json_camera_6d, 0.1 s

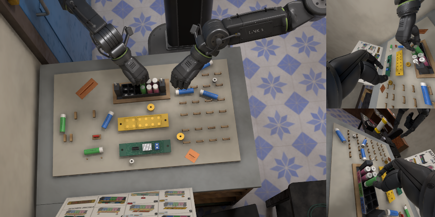R -76 -99 1364, 5 37 93, 76 60 -27, 5, tips 17 27 105, 17 52 106, 6 38 53, -9 36 47, -18 35 43. L 53 -80 1253, -5 50 86, 80 -50 33, 11, tips 13 -23 105, 13 -56 106, 5 -37 62, -8 -34 55, -18 -33 50. Base. Camera 1364, -6 -32 -95
{"right": {"position": [-0.076, -0.099, 1.364], "rotation": [0.654, -0.715, 0.249, 0.755, 0.596, -0.273], "gripper": 0.005, "thumb": [0.017, 0.027, 0.105], "index": [0.017, 0.052, 0.106], "middle": [0.006, 0.038, 0.053], "ring": [-0.009, 0.036, 0.047], "little": [-0.018, 0.035, 0.043]}, "left": {"position": [0.053, -0.080, 1.253], "rotation": [-0.595, -0.708, 0.381, 0.803, -0.496, 0.331], "gripper": 0.011, "thumb": [0.013, -0.023, 0.105], "index": [0.013, -0.056, 0.106], "middle": [0.005, -0.037, 0.062], "ring": [-0.008, -0.034, 0.055], "little": [-0.018, -0.033, 0.050]}, "base": [0.000, 0.000, 0.000]}

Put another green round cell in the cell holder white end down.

{"right": {"position": [-0.076, -0.100, 1.365], "rotation": [0.654, -0.714, 0.250, 0.755, 0.596, -0.273], "gripper": 0.000, "thumb": [0.018, 0.046, 0.098], "index": [0.017, 0.033, 0.098], "middle": [0.006, 0.038, 0.053], "ring": [-0.009, 0.036, 0.046], "little": [-0.018, 0.035, 0.043]}, "left": {"position": [0.053, -0.080, 1.253], "rotation": [-0.595, -0.708, 0.381, 0.803, -0.496, 0.331], "gripper": 0.011, "thumb": [0.012, -0.023, 0.105], "index": [0.013, -0.056, 0.106], "middle": [0.005, -0.037, 0.062], "ring": [-0.008, -0.034, 0.056], "little": [-0.018, -0.033, 0.050]}, "base": [0.000, 0.000, 0.000]}
